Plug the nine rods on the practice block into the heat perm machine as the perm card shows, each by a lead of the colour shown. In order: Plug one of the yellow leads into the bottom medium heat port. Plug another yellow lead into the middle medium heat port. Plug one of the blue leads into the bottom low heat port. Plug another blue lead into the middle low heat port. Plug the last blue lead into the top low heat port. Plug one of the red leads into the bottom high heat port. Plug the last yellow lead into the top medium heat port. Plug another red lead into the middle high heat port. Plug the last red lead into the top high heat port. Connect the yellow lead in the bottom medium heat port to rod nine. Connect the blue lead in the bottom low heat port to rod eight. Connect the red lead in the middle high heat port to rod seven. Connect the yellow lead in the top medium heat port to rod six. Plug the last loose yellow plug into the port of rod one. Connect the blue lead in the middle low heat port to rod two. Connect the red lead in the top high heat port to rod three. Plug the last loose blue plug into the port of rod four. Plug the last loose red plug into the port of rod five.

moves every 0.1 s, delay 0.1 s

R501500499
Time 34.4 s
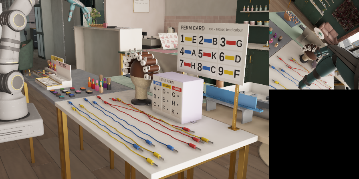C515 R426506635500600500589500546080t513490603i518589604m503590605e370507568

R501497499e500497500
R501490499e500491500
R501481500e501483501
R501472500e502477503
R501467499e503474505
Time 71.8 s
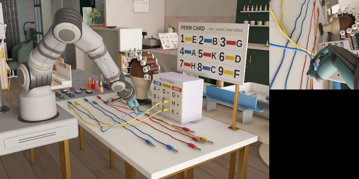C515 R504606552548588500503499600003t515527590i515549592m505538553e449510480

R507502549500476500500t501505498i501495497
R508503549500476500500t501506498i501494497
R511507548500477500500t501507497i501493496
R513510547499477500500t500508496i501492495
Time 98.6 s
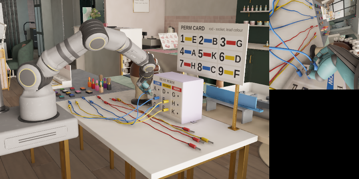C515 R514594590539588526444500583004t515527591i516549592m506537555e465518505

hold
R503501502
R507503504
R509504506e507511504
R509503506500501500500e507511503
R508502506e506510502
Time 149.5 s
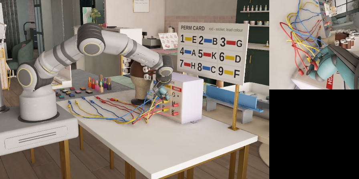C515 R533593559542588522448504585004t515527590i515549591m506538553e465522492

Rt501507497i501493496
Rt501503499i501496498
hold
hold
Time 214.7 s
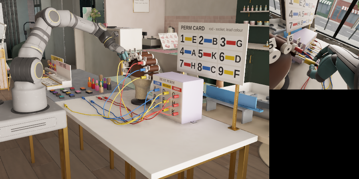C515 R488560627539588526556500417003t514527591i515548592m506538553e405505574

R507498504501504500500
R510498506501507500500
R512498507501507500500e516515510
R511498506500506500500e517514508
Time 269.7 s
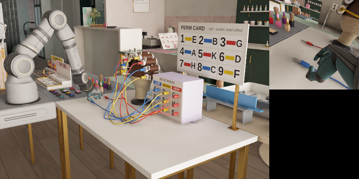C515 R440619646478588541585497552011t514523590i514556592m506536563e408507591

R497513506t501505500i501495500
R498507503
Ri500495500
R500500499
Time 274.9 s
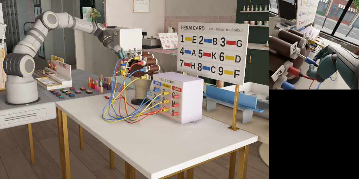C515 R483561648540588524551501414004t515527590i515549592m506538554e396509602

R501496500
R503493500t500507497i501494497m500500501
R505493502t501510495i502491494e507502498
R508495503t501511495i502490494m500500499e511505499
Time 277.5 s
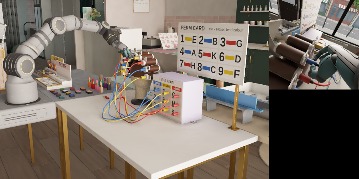C515 R489559652540588524550501414003t512528590i516550592m506538552e404514602

Rt500498499i500502499
Rt500495501i499506499m500500502
Rt501494502i499506500m500499505
Rt502497501i499504500m500498506
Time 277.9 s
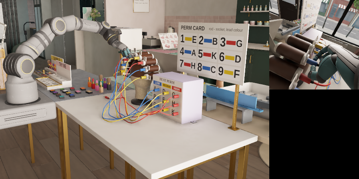C515 R490559652540588524551501414007t511525589i515553591m506538553e405515602

R496494496i500501500m500499506
R488484492500499500500t502501500m500500505
R476477489500495500500
R464476488500488500500
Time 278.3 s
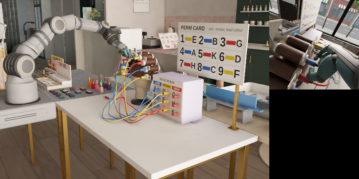C515 R488558651540588524551501414012t513522590i514557591m506536560e403513601

R455481489500482500500
R450486489500478500500m500500501
R450490491500476500500
R452495492499475500500
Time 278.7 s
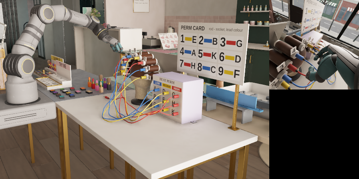C515 R475551648536588531564501424011t514522590i514557591m506536562e393499590

R457501495499475500500
R464507497499475500500
R472515501500475500500
R480522504500475500500
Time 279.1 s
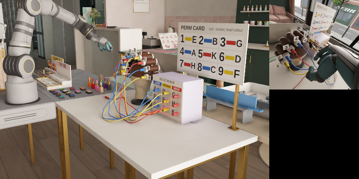C515 R460550646527588540583499445011t514523590i514557591m506536562e384491576

R488531507500475500500
R496538509500475500500
R502544512500475500500
R506548513500475500500
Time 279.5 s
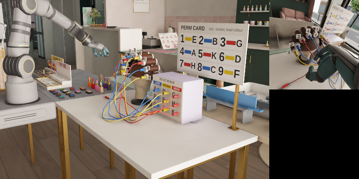C515 R454559648515588545596499471011t514523590i514557591m506536562e383490571

R508550514500475500500
R509550514500476499500e513513532
R507547512500478500500e512515534
R505539509499482501500e519513522
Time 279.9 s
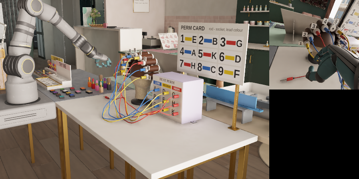C515 R456575653503588548600498498011t514523590i514557591m506536562e387492578

R504530506499487501500e528510506
R504522505500490500500e534508494
R504517506501490499500
R504518508501489500500
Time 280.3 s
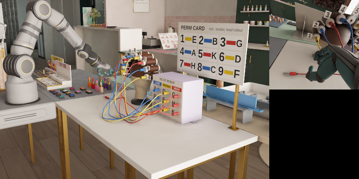C515 R457587656494589546599498516011t514523590i514557591m506536562e395496583

R505528510501485500500
R507539513501480500500
R508545515501477500500
R509544516501477500500
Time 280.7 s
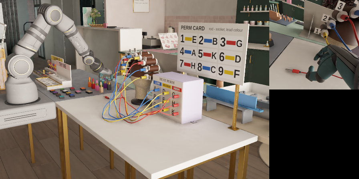C515 R458596659487589544595498531011t514523590i514557591m506536562e409502580

R508538513501481499500
R506531510501485499500
R504519505501491499500
R502510502501495500500
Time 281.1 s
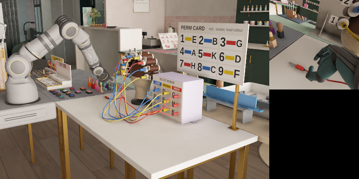C515 R460609663478589541585498552011t514523590i514557591m506536562e426516577

hold
hold
hold
hold
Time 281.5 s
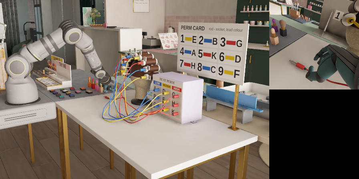C515 R460612664476588541583497556011t514523590i514557591m506536562e429519575

hold
R499500500
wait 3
R498508504
R496517509500499500500
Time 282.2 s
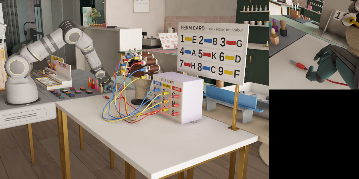C515 R460612664476588541583497556011t514523590i514557591m506536562e429519575

R495522511
R496522511
R496519509
R496517507
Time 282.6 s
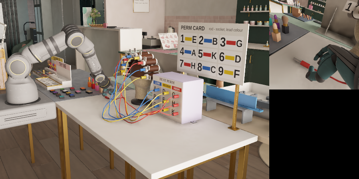C515 R458619667475588540582497556011t514523590i514557591m506536562e430524579

R495515507
R496514506t501502500i500498500
R497510504t501504500i501495500
R499506502
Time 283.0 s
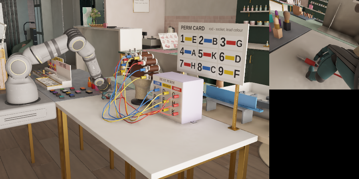C515 R457624670475588540582497557008t515524590i515555591m506536562e431529582

Rt500503500i500495500
R501501500i500496500
R501500500
R500497500t500501499i501497498
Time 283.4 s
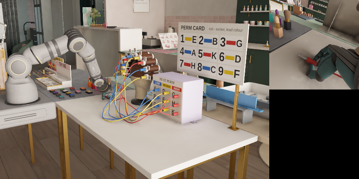C515 R457624670475588540582497557004t515526590i515551592m506536562e431529582

R499486501500502500500t500510495i502490494m500500498
R497473503500505500500t502517490i504484489m500500497
R493460507500512500500t501513494i502489494
R489453511499517501500t501509497i501492497m500500497
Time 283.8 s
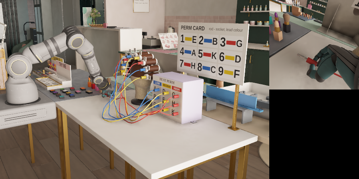C515 R456618671477588541585497552001t515528589i516548590m506536560e427523584

R487449514499522500500t501508497
R487448515500523500500t502510496i502491496m500500497
R489453513501521500500t502510495i502490495
R491464508500518500500t502512494i502488494m500500497e426483532
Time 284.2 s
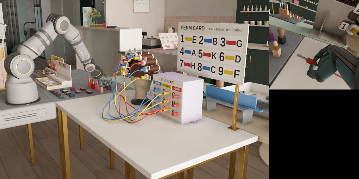C515 R452604675486589544594498533002t515528590i516549591m506536557e411511593

R495467509502515499500e441490522
R495466508502514499500m500500498e471490503
R496462504501517500500t502511495i501489494m500501498e494486486
R497462496499520501500t502510496i501490495e503484479
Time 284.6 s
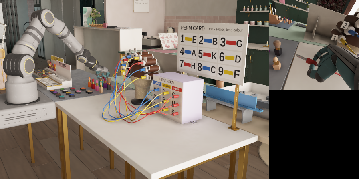C515 R451593679495587548599497516002t515528590i517548591m506536554e392506600

R500462488499523502500t501506498i500494497
R503462481499523501500t501505498m500501499
R508464473500524501500
R513467466500524501500t502506497
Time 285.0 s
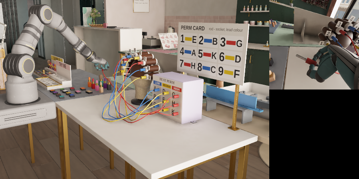C515 R451580675506588548600498491003t515527590i516548592m506538553e392501594

R517469461500524501500t502508497
R519470458499524501500
R520471457499525500500
R521471456500525500500i501493497
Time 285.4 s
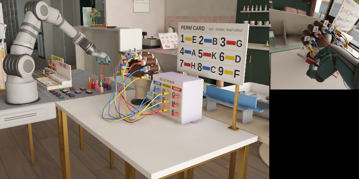C515 R456570662517588544594500465003t516527590i516548592m506538552e390496587

R521471456500525500500
R522471457500525500500
R525474459500524501500
R530480463500524501500
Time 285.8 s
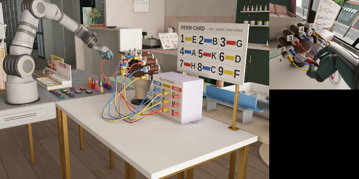C515 R464560646530588537578500438003t516527590i516549592m506538552e389493581

R537489469500522500500
R541498476499520500500t501504498i500496497
R539504483499517500500t501502499i500497498m500499501
R533505487500513500500m500499502
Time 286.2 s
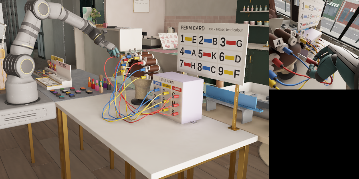C515 R475557638536588530563500423004t516527590i516549592m506538552e392495583

R521503492500508500500t500505498i500496498
R511501496t500507497i501494497
Rt500505498i501496498
Rm500500499
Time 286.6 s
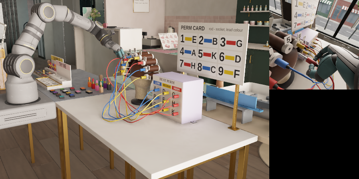C515 R482558636539588526556500417003t516527590i515549592m506537554e397499587

hold
hold
R503501501
R508502503
R512503505500499500500
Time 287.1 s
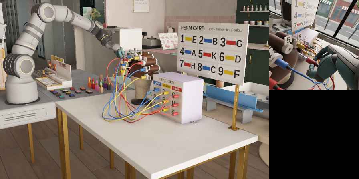C515 R483559636539588526556500417003t516527590i516549592m506537553e397499588

R514503506
R512502506500498499500
R510501505
R509500505
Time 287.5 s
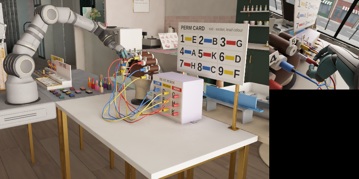C515 R486560638539588526556500417003t516527590i516549592m506537553e400501590

R509500505
R507500504
hold
R502499500
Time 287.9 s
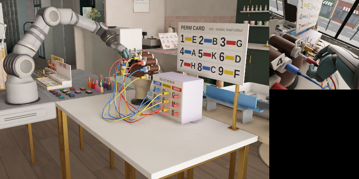C515 R489560640539588527557499418003t516527590i516549592m506537553e402503591

hold
hold
hold
hold
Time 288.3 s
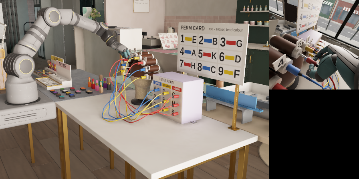C515 R489560640539588527557500418003t516527590i516549592m506537553e402503591

hold
R501500499
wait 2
R497499497500501501500
R494499495500502501500
R495498496501503501500
R499497498501504500500
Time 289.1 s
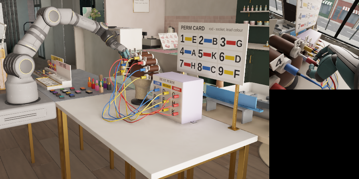C515 R488559639539588526556500417003t516527590i516549592m506537553e401503591

R504498501
R506499503
hold
R503499501
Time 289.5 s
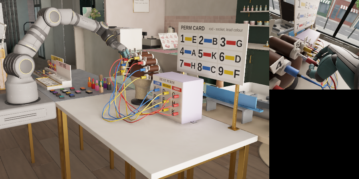C515 R489559639540588526553501416003t516527590i516549592m506537553e402503592

hold
hold
hold
R502496500t501508497i501493496
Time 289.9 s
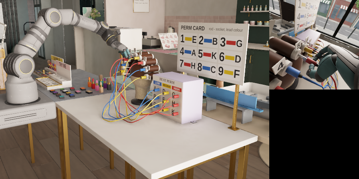C515 R489559640540588526554500416003t516527590i516549592m506537553e402504592

R502494501t501511495i502490494e499502503
R505494502e500504505
R507496504
R508498506i500490495m500501499
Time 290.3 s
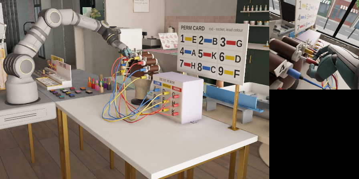C515 R491557640540588525553500415002t515528590i518549591m506537553e402505593

R509499508t502511495i500489494
R510500509t503513493i501487492
R512501509t504515492i503485491
R512501509t504517491i504483490
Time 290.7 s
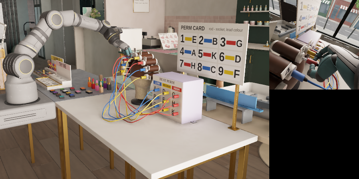C515 R493557642540588525553500415002t514529590i516549591m506538552e404508595

R512500508t504519489i504482488
R514500509t505520487i505480486
R515500510t505520488
hold
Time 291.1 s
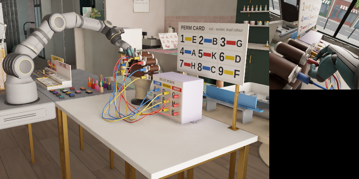C515 R495557644540588525553500415001t513529589i515549591m506538552e407511597

R508499505
hold
hold
hold
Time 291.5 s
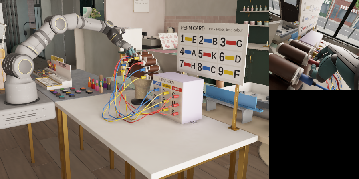C515 R496557644540588525553501415001t511530589i515549591m506538552e408512598

R503499501t506518490i505481487
R500499498t505514493i503484490
R500499497t505511494i503486492
R500499498t503508496i502490495
Rt500503499i500496499
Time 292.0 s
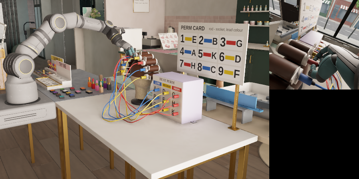C515 R495557644540588526553501415002t512529589i515549591m506538552e407511597

Rt499501500i500501500
Rt499500500i500501500
Rt500499499i500502499
R502500499t500498499i500502499
Rt500497500i500504500
